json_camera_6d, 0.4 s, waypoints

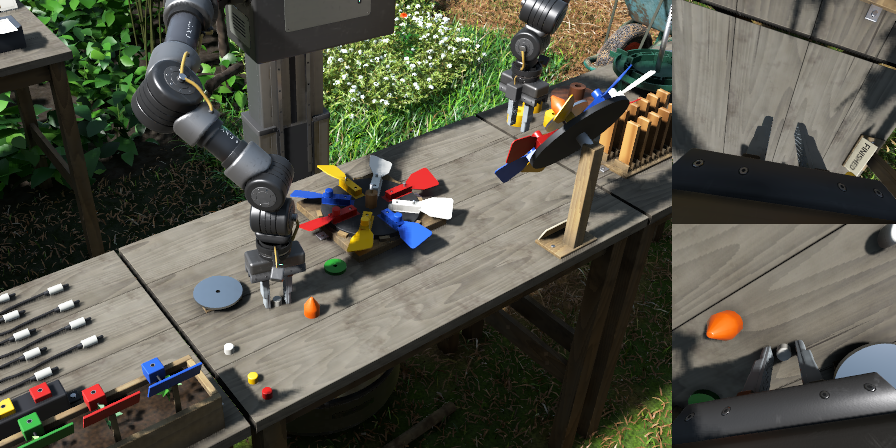R -119 151 1659, 0 81 59, -94 20 -28, 32. L 439 -243 1974, 0 81 59, 61 47 -64, 32. Base. Camera 1119, 0 -81 -59
{"right": {"position": [-0.119, 0.151, 1.659], "rotation": [0.350, 0.553, -0.756, -0.937, 0.205, -0.284], "gripper": 0.032}, "left": {"position": [0.439, -0.243, 1.974], "rotation": [0.796, -0.359, 0.488, 0.606, 0.468, -0.644], "gripper": 0.032}, "base": [0.000, 0.000, 0.000]}

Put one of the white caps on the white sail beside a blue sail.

{"right": {"position": [-0.119, 0.151, 1.659], "rotation": [0.349, 0.553, -0.756, -0.937, 0.205, -0.283], "gripper": 0.002}, "left": {"position": [0.440, -0.243, 1.974], "rotation": [0.796, -0.359, 0.488, 0.605, 0.468, -0.644], "gripper": 0.032}, "base": [0.000, 0.000, 0.000]}
